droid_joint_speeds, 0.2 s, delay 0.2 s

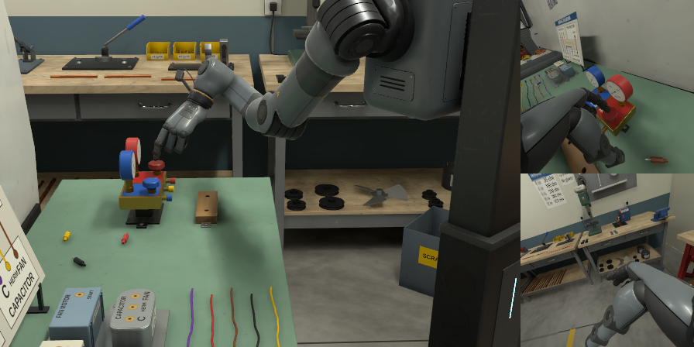R joints -64 31 44 144 -120 40 -111, 337 -377 287, 62 45 -64, 49 -86 -12, 96, tips 17 -13 122, 29 106 123, 6 107 125, -18 107 121. L joints 40 2 -15 56 -23 -105 141, 650 242 133, 33 11 -94, 45 -89 5, 48, tips 17 -2 123, 27 -90 125, 6 -44 74, -13 -40 67. Torso joints 780. Base. Camera -709 1114 671, 71 -61 -35, -65 -76 0

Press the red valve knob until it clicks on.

[0.00, 0.00, 0.00, 0.00, 0.00, 0.00, 0.00, 0.00, 0.000, 0.000, 0.000, 0.000, 0.000, 0.000, 0.000, 0.000, 0.000, 0.000, 0.000, 0.000, 0.00, -0.01, 0.00, -0.05, 0.00, 0.04, 0.03, 0.50, 0.000, 0.000, 0.000, 0.000, 0.000, 0.000, 0.000, 0.000, 0.000, 0.000, 0.000, 0.000, 0.000, 0.000, 0.000, 0.00]
